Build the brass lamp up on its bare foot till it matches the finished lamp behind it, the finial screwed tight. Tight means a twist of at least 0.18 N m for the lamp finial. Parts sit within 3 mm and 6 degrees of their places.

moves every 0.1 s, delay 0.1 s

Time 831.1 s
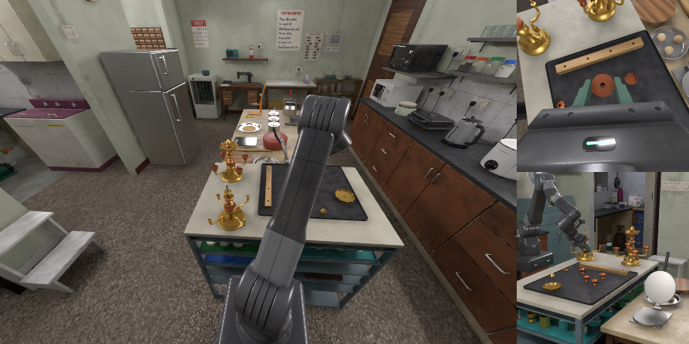C538 R547629425436574520529500596041e537536349

R452483471500486500500
R453483471500486500500
R453484471499485500500
R453484471499485501500
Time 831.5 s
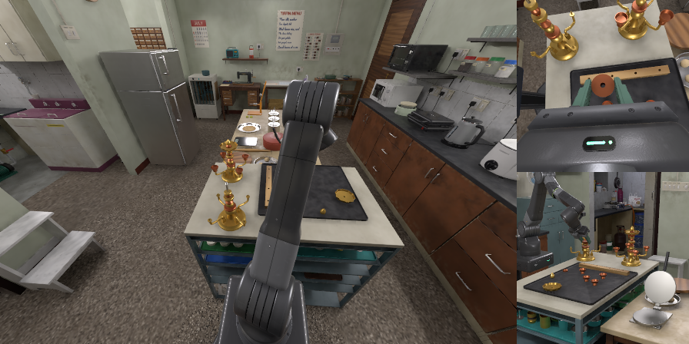C538 R527622413434575507509499600041e526527341

R453484471500486501500
R453484470500486500500
R453483470500486500500
R454484471500486500500
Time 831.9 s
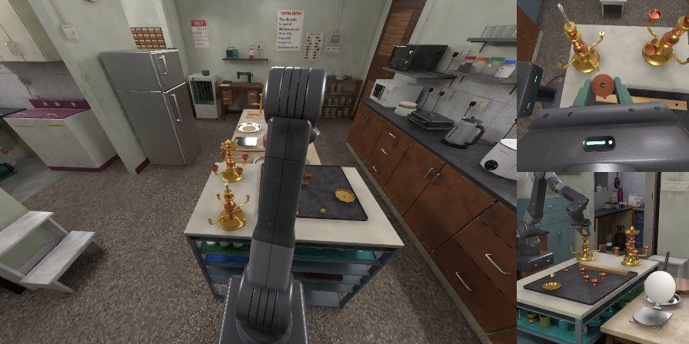C538 R507616401434575492488500599041e515521333

R455484472500486500500
R455484472500486501500
R457484472500487501500
R466487478500490500500
